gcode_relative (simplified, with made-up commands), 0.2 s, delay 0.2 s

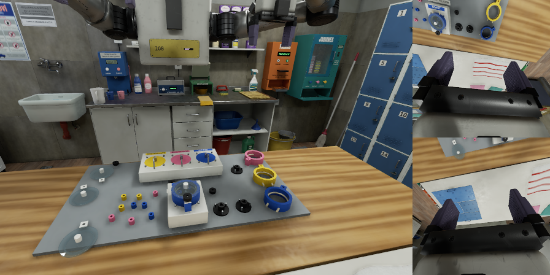R 604 -144 577, 0 0 -100, 0 100 0, 94. L 428 258 527, 0 0 -100, 0 100 0, 94. Base. Camera 1000 -38 504, -89 18 -42, 19 98 2

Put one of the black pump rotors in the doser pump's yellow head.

T2 G91 G1 X11.3 Y-13.3 Z-40.0 A0.1 B0.0 C-0.3 S54.0
